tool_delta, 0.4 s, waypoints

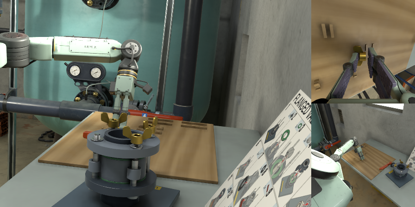R -82 338 1260, -4 88 -48, -8 -48 -87, 22. Base. Camera 376, 2 20 98, 100 -8 0

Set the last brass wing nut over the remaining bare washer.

R500499504500500500478
